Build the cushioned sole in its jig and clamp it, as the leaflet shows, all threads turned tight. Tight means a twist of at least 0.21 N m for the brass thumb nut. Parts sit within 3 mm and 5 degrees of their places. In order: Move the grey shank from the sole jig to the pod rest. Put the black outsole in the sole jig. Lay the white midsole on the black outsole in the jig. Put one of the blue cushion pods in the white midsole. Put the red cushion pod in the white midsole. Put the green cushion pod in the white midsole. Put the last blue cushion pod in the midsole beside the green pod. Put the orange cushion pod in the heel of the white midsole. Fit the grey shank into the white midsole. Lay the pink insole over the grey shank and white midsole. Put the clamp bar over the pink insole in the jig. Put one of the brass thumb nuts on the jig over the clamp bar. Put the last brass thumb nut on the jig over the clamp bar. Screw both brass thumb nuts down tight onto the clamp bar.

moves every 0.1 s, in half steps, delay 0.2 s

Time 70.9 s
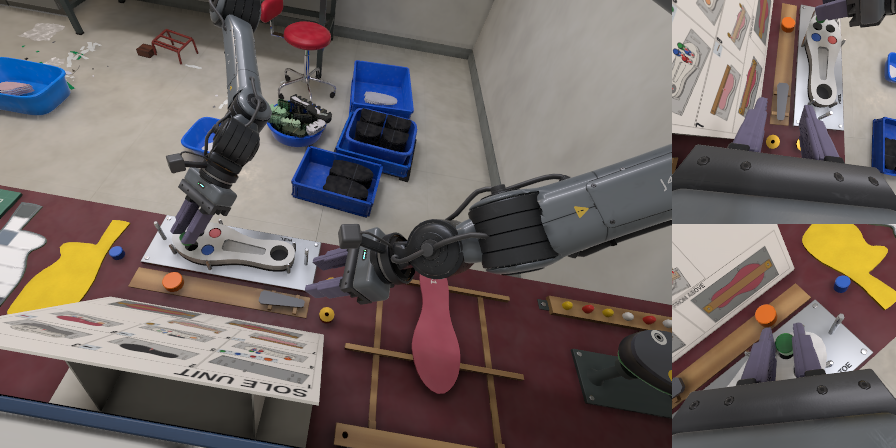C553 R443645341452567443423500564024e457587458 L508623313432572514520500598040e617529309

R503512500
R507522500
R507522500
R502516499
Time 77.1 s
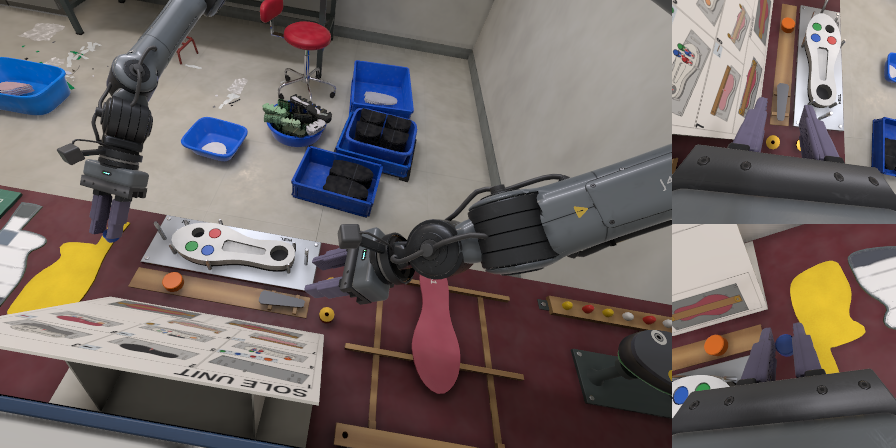C553 R412637339482567428403500523024e440577465 L508623313432572514520500598040e617529309

R604496529500484500500
R601520528499484498500e524520537
R589540525499486498500
R559554517500490500500
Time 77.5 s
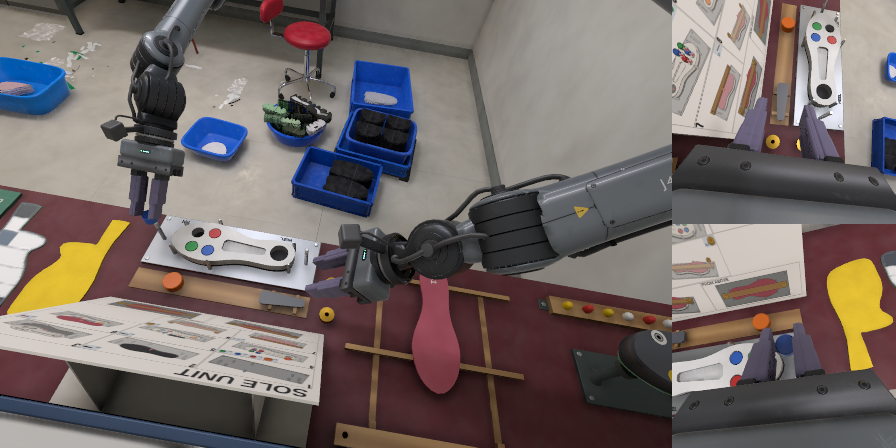C553 R434633346490567426401500513024e443580475 L508623313432572514520500598040e617529309

R527552507
R508536501
R503516500
hold
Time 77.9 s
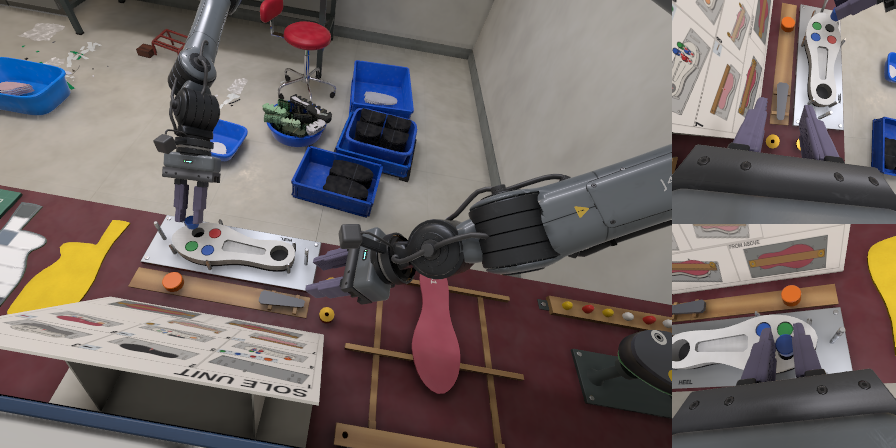C553 R445644349495567426400500506024e447583476 L508623313432572514520500598040e617529309

R500500500
hold
hold
R503512498
R505522497500498500500
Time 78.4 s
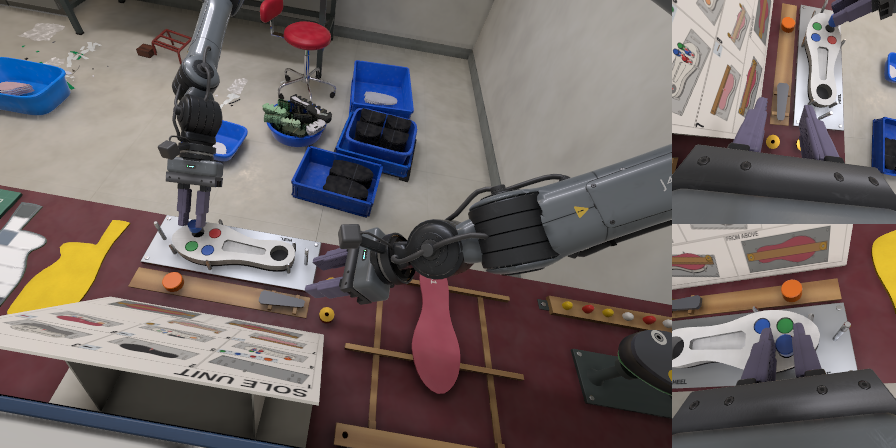C553 R446645349495567426400500507024e447583476 L508623313432572514520500598040e617529309

R503522498
R498518501
R498514501
R498514501
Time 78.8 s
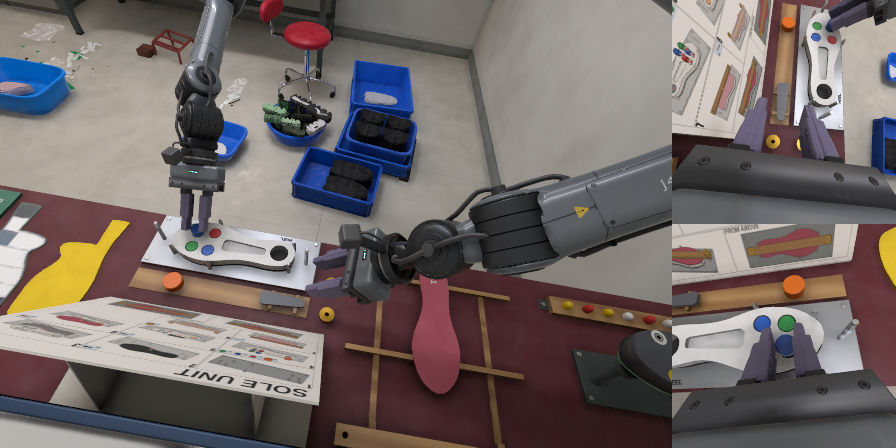C553 R446649348496567426400500506024e448584475 L508623313432572514520500598040e617529309

hold
R500502500
hold
hold
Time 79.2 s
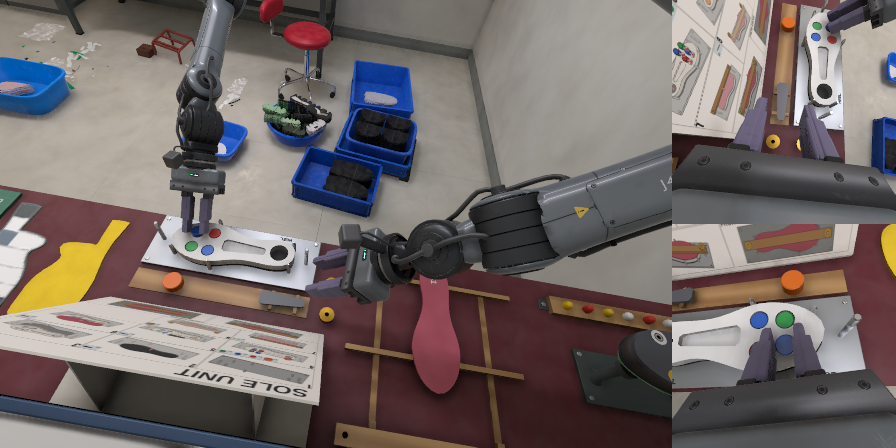C553 R446651349496567426400500506024e448584474 L508623313432572514520500598040e617529309

R500498500500500500511
hold
R500500500
hold
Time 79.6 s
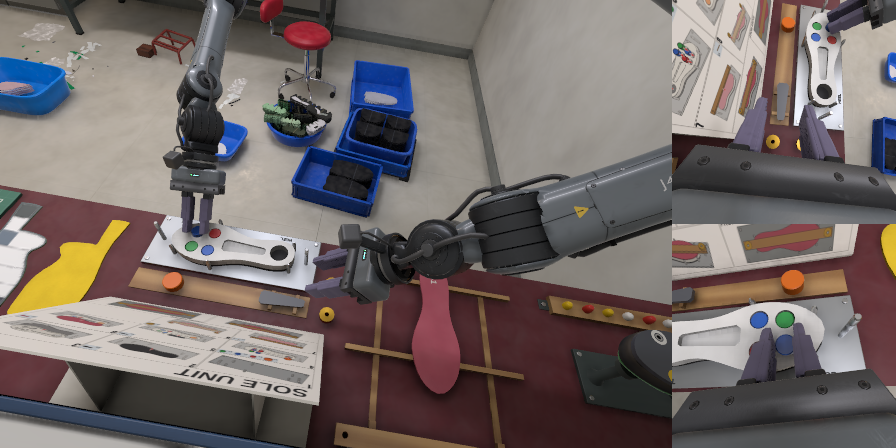C553 R446651349496567426400500506024e448584474 L508623313432572514520500598040e617529309

hold
hold
hold
hold
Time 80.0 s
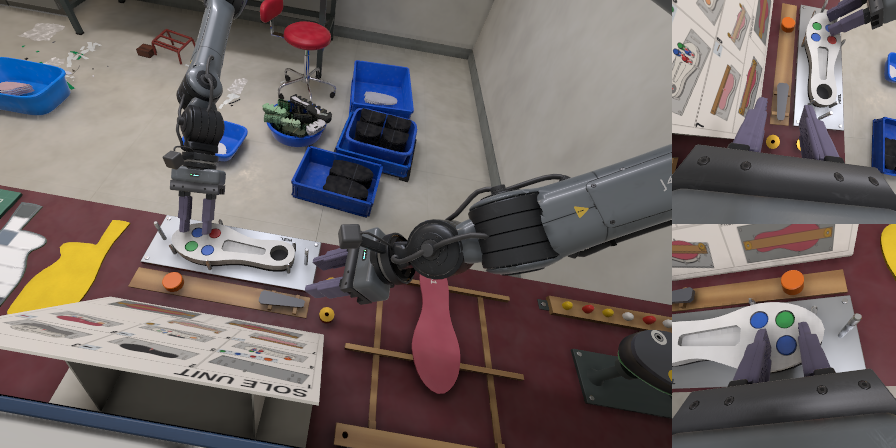C553 R446651349496567426400500506035e448584474 L508623313432572514520500598040e617529309

R497472490500502500500
R491450474500506500500
R482456447500512500500
R478476422500518500522
R477490410500520500500
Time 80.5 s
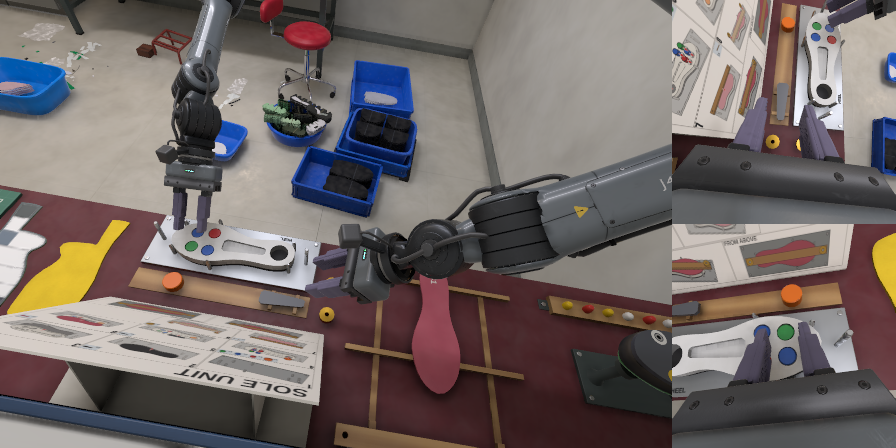C553 R443643341491567426401500512035e447583470 L508623313432572514520500598040e617529309

R475500414500520500500e529500413
R479512436500516500500
R489522461500510500500
R494518482
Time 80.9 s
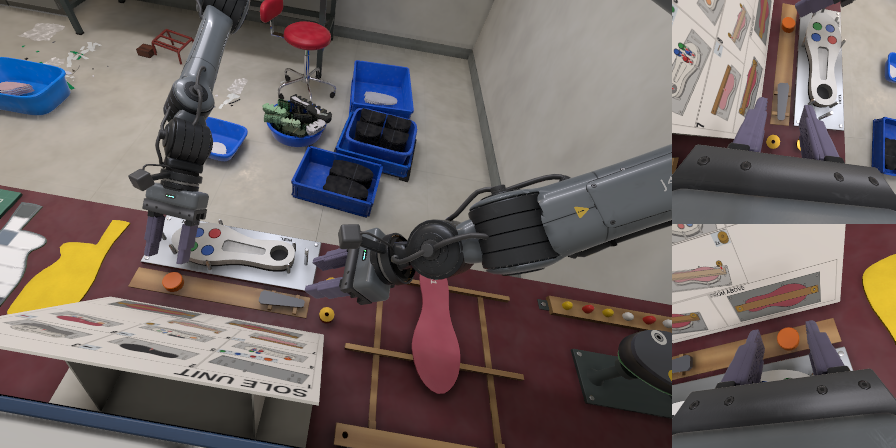C553 R439644325482567428403500524057e452583452 L508623312432572514520500598040e617529309

R498510494
hold
R499500498
hold
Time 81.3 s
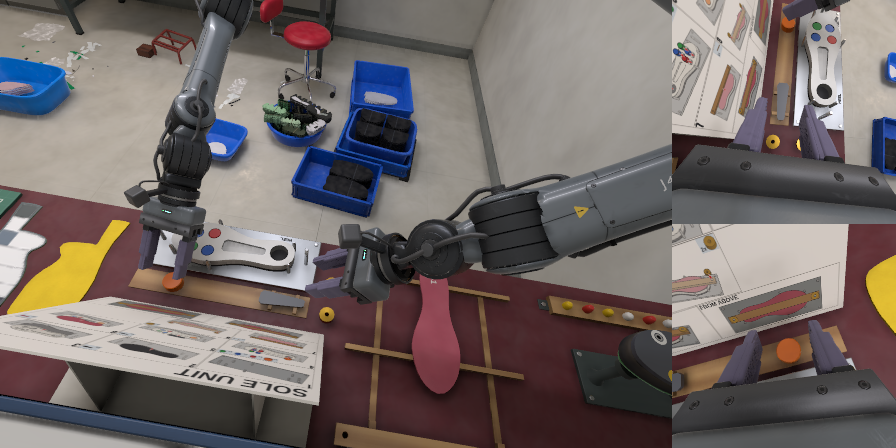C553 R438646322481567428403500526057e454583448 L508623313432572514520500598040e617529309

hold
R500526500500502500500
R502550499
R504550499
